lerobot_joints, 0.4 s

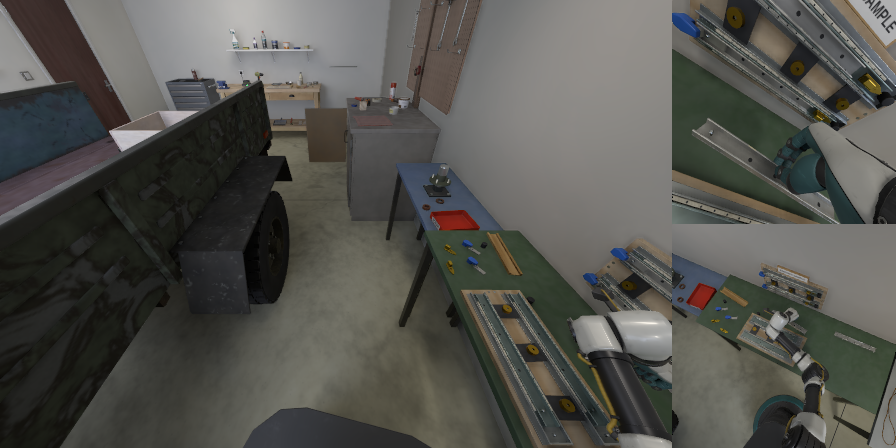R joints 11 42 80 4 -86 79, 402 -614 78, 0 0 -100, 7 -100 0, 0, tips 15 42 123, 23 54 125, 7 54 125, -10 41 57, -21 41 52. Torso joints 445. Base. Camera 74 10 698, 75 16 -64, 20 -98 0
{"j1.pos": 11.1, "j2.pos": 41.9, "j3.pos": 80.3, "j4.pos": 4.4, "j5.pos": -86.5, "j6.pos": 79.2, "grip.pos": 0, "thumb_x.pos": 15.0, "thumb_y.pos": 42.3, "thumb_z.pos": 123.4, "index_x.pos": 22.9, "index_y.pos": 53.6, "index_z.pos": 125.2, "middle_x.pos": 6.7, "middle_y.pos": 53.5, "middle_z.pos": 124.9, "ring_x.pos": -9.6, "ring_y.pos": 41.0, "ring_z.pos": 57.4, "little_x.pos": -21.4, "little_y.pos": 41.0, "little_z.pos": 52.0, "t1.pos": 444.7, "forward.pos": 0.0, "left.pos": 0.0, "turn_left.pos": 0.0}

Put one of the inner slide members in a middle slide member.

{"j1.pos": 21.2, "j2.pos": 30.6, "j3.pos": 77.5, "j4.pos": -6.8, "j5.pos": -89.0, "j6.pos": 71.5, "grip.pos": 0, "thumb_x.pos": 21.0, "thumb_y.pos": 79.5, "thumb_z.pos": 100.0, "index_x.pos": 18.9, "index_y.pos": 32.7, "index_z.pos": 115.1, "middle_x.pos": 4.7, "middle_y.pos": 33.5, "middle_z.pos": 111.9, "ring_x.pos": -10.1, "ring_y.pos": 43.4, "ring_z.pos": 55.4, "little_x.pos": -21.3, "little_y.pos": 41.7, "little_z.pos": 50.6, "t1.pos": 444.7, "forward.pos": 0.1, "left.pos": -0.1, "turn_left.pos": 0.0}
